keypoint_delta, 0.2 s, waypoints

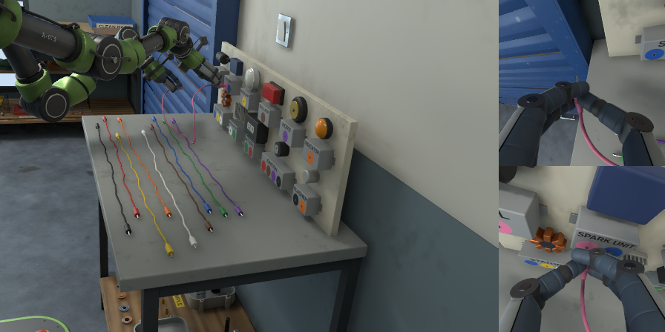R -69 402 1602, 74 63 24, 51 -29 -81, 0, tips 0 -3 141, 12 -3 142, -12 12 147. L -211 465 1735, 57 57 59, 44 40 -80, 0, tips 0 3 141, 12 -1 144, -12 -13 147. Base. Camera 580, 4 39 92, 100 -9 0

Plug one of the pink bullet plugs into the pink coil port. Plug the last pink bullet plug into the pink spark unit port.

R510501500500499501500498501t500527481i500483489m500467482 L501500500t500490495i500507496m500517493 B500500500
